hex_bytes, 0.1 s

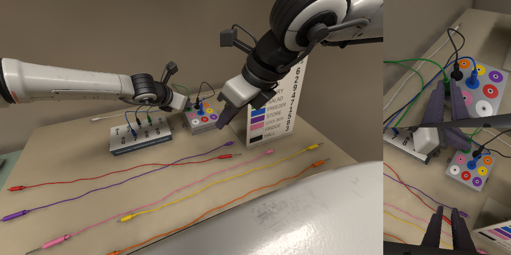R 93 282 262, -17 96 21, 77 0 64, 18. L -18 363 443, 40 69 61, 84 -1 -54, 12. Base. Camera 1304, 0 76 65, 100 0 0

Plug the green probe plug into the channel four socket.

800800800800800800DCA8098007F8800800800FFF800800800
